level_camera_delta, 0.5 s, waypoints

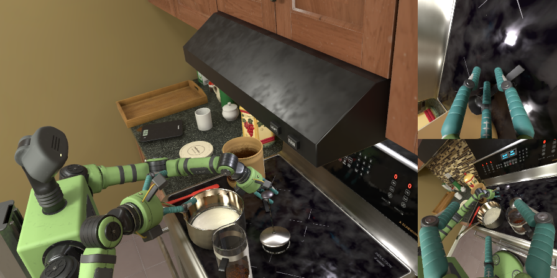R -169 584 727, 51 33 79, 85 -4 -53, 102. L 87 955 1116, 60 79 9, -24 29 -93, 32. Camera 983, -8 52 85, 99 15 0

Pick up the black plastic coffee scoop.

R500500500500500500501 L480479521502494500501
